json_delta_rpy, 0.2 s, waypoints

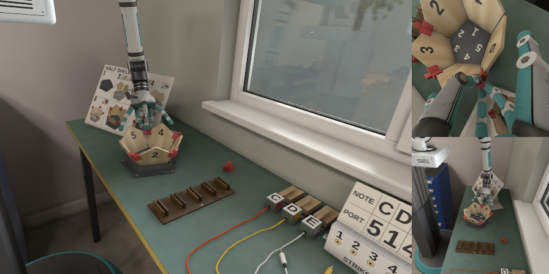R 459 59 97, -10 -47 -88, 30 83 -48, 10, tips 0 -11 146, 98 -31 141, 5 13 146, -5 13 146, -97 -32 141. Base. Camera 50 -834 486, 58 71 -40, 79 -60 7

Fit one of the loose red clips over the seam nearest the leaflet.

{"arm": {"position": {"x": -0.2, "y": -0.7, "z": -0.6}, "grip": 0.07, "thumb": {"thumb_x": 0.0, "thumb_y": -1.0, "thumb_z": 0.0}, "index": {"index_x": -0.2, "index_y": 0.2, "index_z": 0.3}, "middle": {"middle_x": -0.6, "middle_y": -0.1, "middle_z": -0.4}, "ring": {"ring_x": -1.0, "ring_y": 0.6, "ring_z": -0.3}, "little": {"little_x": -0.3, "little_y": 0.6, "little_z": 0.2}}}
